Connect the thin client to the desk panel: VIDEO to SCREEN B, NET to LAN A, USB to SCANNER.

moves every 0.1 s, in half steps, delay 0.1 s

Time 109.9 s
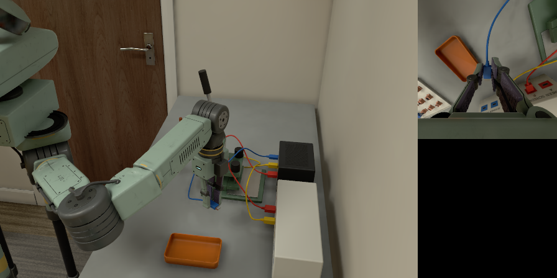C530 R505669465499600499561501579016e448621397

R578520409498440499500e503530495
R572548432498456499500e510536499
R561566460498472499500e518536505
R549556482498486499500
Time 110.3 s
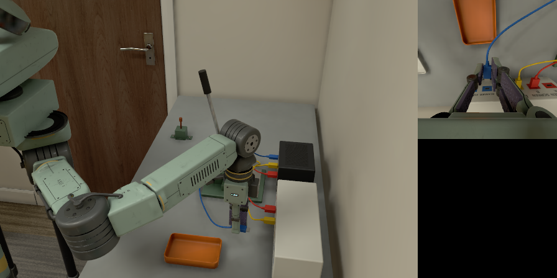C530 R521674446500600498523501597016e448626396

R541534490
R528516496
R516506499
R509502502
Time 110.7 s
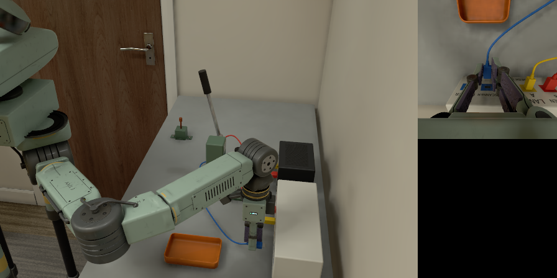C530 R530682443500600498517502599016e453630398

hold
hold
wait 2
R502500499
R506500498502500499500
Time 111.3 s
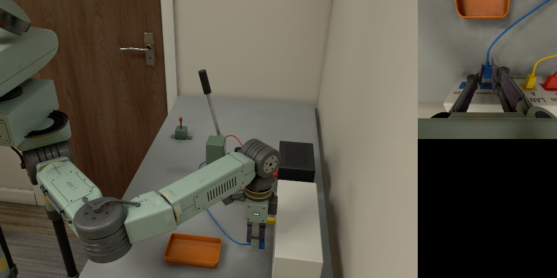C530 R531682443501600497517502599016e453630399

R510500497
R512500499
R512500499
R510500499
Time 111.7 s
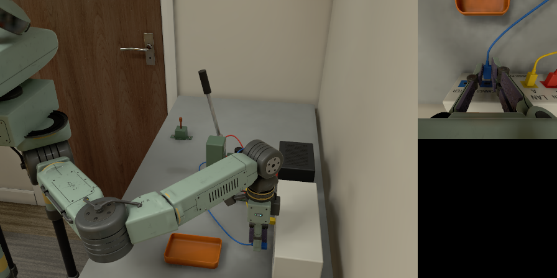C530 R533682443501600498517501599016e454631399

R510498497
R510498497
R512500499
R512500499
